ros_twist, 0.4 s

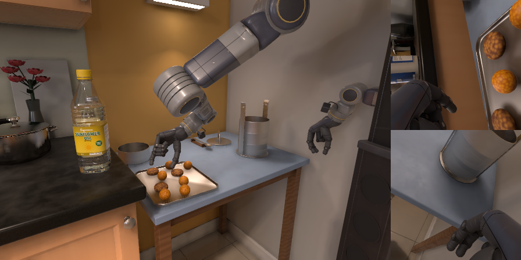R 258 -104 108, -16 -5 -99, 95 26 -17, 25, tips 15 26 124, 23 67 125, 6 67 125, -10 40 66, -21 39 59. L 260 495 97, -63 33 -70, -47 -88 1, 42, tips 15 -8 124, 15 -86 125, 6 -43 74, -10 -40 66, -21 -39 59. Base. Camera -450 499 403, 95 -16 -26, -17 -99 0

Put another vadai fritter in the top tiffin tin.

right_twist: {linear: {x: 0.000, y: 0.000, z: 0.000}, angular: {x: 0.00, y: 0.00, z: 0.00}}
right_gripper: {position: 0.025}
right_thumb: {thumb_x: 0.000, thumb_y: 0.000, thumb_z: 0.000}
right_index: {index_x: 0.000, index_y: 0.000, index_z: 0.000}
right_middle: {middle_x: 0.000, middle_y: 0.000, middle_z: 0.000}
right_ring: {ring_x: 0.000, ring_y: 0.000, ring_z: 0.000}
right_little: {little_x: 0.000, little_y: 0.000, little_z: 0.000}
left_twist: {linear: {x: -0.022, y: 0.015, z: -0.089}, angular: {x: 0.19, y: -0.01, z: 0.30}}
left_gripper: {position: 0.042}
left_thumb: {thumb_x: 0.000, thumb_y: 0.000, thumb_z: 0.000}
left_index: {index_x: 0.000, index_y: 0.000, index_z: 0.000}
left_middle: {middle_x: 0.000, middle_y: 0.000, middle_z: 0.000}
left_ring: {ring_x: 0.000, ring_y: 0.000, ring_z: 0.000}
left_little: {little_x: 0.000, little_y: 0.000, little_z: 0.000}
cmd_vel: {linear: {x: 0.000, y: 0.000}, angular: {z: 0.000}}
